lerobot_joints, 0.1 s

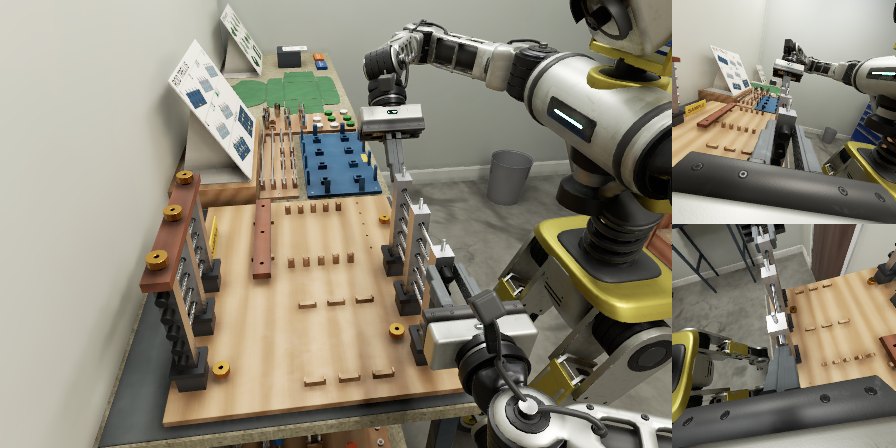R joints 92 61 -87 126 -63 54 -32, 351 -77 1053, 0 71 -71, 100 0 0, 0. L joints 17 77 -33 110 -12 63 -101, 351 189 1050, 0 -100 0, -100 0 0, 24. Torso joints 420. Base. Camera 538 584 1419, -10 -82 -57, -99 12 -1
{"right_j1.pos": 92.5, "right_j2.pos": 61.5, "right_j3.pos": -86.9, "right_j4.pos": 125.7, "right_j5.pos": -63.4, "right_j6.pos": 53.8, "right_j7.pos": -32.5, "right_grip.pos": 0, "left_j1.pos": 17.3, "left_j2.pos": 76.7, "left_j3.pos": -32.8, "left_j4.pos": 110.1, "left_j5.pos": -12.4, "left_j6.pos": 63.1, "left_j7.pos": -100.5, "left_grip.pos": 22, "t1.pos": 419.9, "forward.pos": 0.0, "left.pos": 0.0, "turn_left.pos": 0.0}

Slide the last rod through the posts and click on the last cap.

{"right_j1.pos": 93.6, "right_j2.pos": 62.8, "right_j3.pos": -85.6, "right_j4.pos": 124.2, "right_j5.pos": -61.1, "right_j6.pos": 57.3, "right_j7.pos": -34.2, "right_grip.pos": 36, "left_j1.pos": 16.6, "left_j2.pos": 79.2, "left_j3.pos": -32.0, "left_j4.pos": 107.8, "left_j5.pos": -11.4, "left_j6.pos": 65.9, "left_j7.pos": -100.8, "left_grip.pos": 22, "t1.pos": 419.9, "forward.pos": 0.0, "left.pos": 0.0, "turn_left.pos": 0.0}
